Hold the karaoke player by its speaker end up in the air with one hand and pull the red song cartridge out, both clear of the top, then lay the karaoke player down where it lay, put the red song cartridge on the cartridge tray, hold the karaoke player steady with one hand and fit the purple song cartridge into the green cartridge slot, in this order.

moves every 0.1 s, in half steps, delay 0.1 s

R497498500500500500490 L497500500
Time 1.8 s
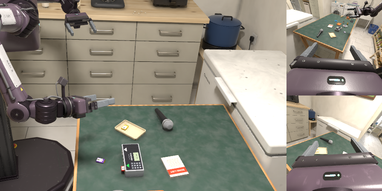C532 R481659491578513561561463430110e392586470 L442654630548533419414499449110e337643711

R502500501501508506500
R510504500502518517500
R513506503502524523500 L497498503
R512506502503528525500
R513506500503528525500
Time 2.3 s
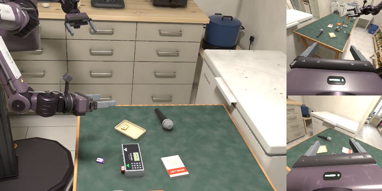C532 R484661491585524547553473419100e390578474 L442654630548533419414499449110e337643711

R513506500504528524500
R511506499505528525500
R511506499507528523500
R510506500505528522500
R510506500505528522500
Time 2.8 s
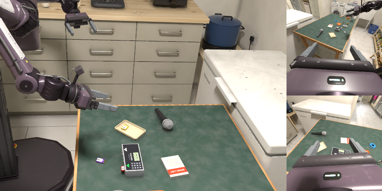C532 R488663491587542526534488407100e388569479 L442654630548533419414499449110e337643711

R508506499507528523500
R508506499508528522500
R510506500508528522500
R509506502508528522500 L497498500500500500460
R507506501508530522500 L500500497500500500460
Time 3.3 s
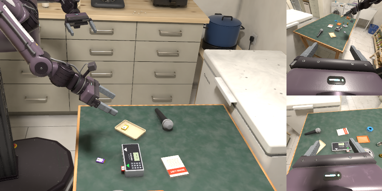C532 R491665491580559507509500400100e390563483 L442654630548533419414499449110e337643711

R508504499508530519500 L503500493498500499460
R509506502509530518500 L511500486
R509506502510530519500 L519500480498498499460
R509506502510532519500e520512488 L528500471498496499460
R510506500509532518500e517528475 L536502462497496497466
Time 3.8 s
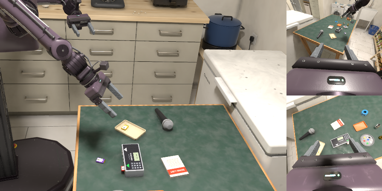C532 R494667491568573491479507403100e395563483 L446655625550532419415499448070e344647711

R509504502510532516500e528526479 L541502453497496497500
R509506502510532516500 L543502447497496497500
R509506502509532515500 L544502440495496496500
R509506505509534515500 L543504434495494496500
R509504505510534513500 L538504431495494496500
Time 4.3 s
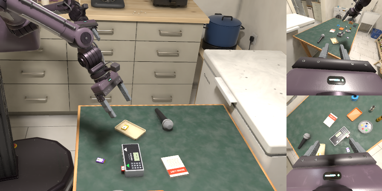C532 R497669492551583479449511415100e405569479 L459656610553527420417499444036e362662702

R507504503508534512500 L532504426497494495500
R509504505508534512500 L526502423497494495500
R511504506508534509500 L518502424495494496500e533542437
R511504506507534508500 L511504426495494496500
R511504506507536508500e558522508 L506504430495496496500
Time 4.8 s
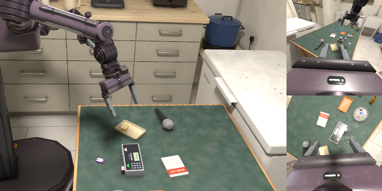C532 R501671493535590472423511437100e419577477 L466657588558522422420500440036e373674686

R511504506505536507500e559508519 L503502436495496496500
R512504507502536507500e559504525 L499502440494496498500
R512502507502534507500e559494535 L498502449496496499500
R512502507501534508500e559478548 L497500459497496497500
R512502507500536510500e561476558 L497500472
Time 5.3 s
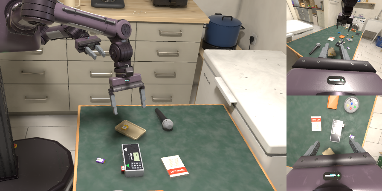C532 R505672494517592466406506468100e435576486 L467658572561518423422500438036e375680674

R509502508498534509500e561474568 L495500483
R508500506498524506500e544480554 L496498492
R502498504499510504500e521492528
hold
hold
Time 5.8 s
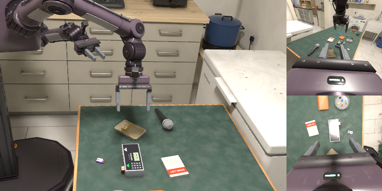C532 R507673496505593463401499485100e444572496 L467658569562518423422500437036e376681672

L497498500
R499498502
hold
L496498505
hold
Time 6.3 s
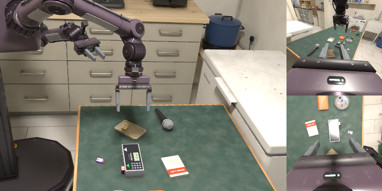C532 R507673496505593463401499485100e444572496 L467658570562517423422500437036e375681672

hold
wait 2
R497502500 L499504502
R497512500e503514503 L499512502e500512497
R497524500e502528501 L497524500e501528498
R496534502e502538501 L497536500e501538498
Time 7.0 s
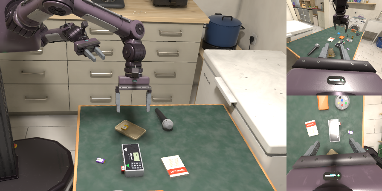C532 R507675495505593463401500485100e444575496 L467660570562517423422500437036e375683672

R497544503e506542502 L499546502e499540502
R499548502e507544503 L497548503e496540502
R497542500e505542504 L496544502e500540500
R497536500e502540501 L497538500e503540500
R496536502e502540501 L497536500e503540500
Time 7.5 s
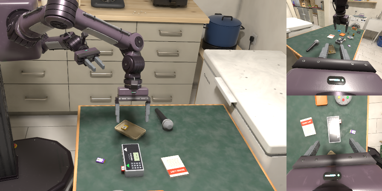C532 R507688495505593463401500485100e444587496 L467673570562517423422500437036e374695672

R497534500e502540501 L497534500e504540498
R497538500e503542503 L499538502e503540500
R499538502e503540503 L499540502e503540500
R499538502e503540503 L499538502e503540500
R497536500e503540503 L497538500e501540498
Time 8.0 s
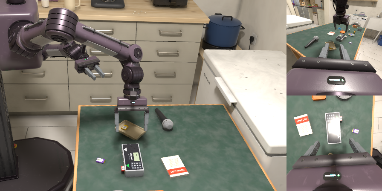C532 R507699495505593463401500485100e444598496 L467684570562517423422500437036e374706672

R496536502e502538501 L496536502e503540500
R496536502e502540501 L496536502e503540500
R497534500e502540501 L499534502e504540498
R499526502e499536502 L499528502e507538498
R499514502e499524504 L497516500e508528499
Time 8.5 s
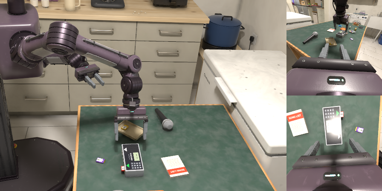C532 R507709495505593463401500485100e444609496 L467694570562517423422500438036e375717672

hold
hold
hold
R497500500
L499500502
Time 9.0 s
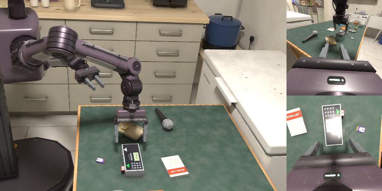C532 R507710496505593463401500485100e444609496 L467695570562517423422500437036e375718672

R500512497
R501536493500500497500
R500552487
R500552487
R501536493
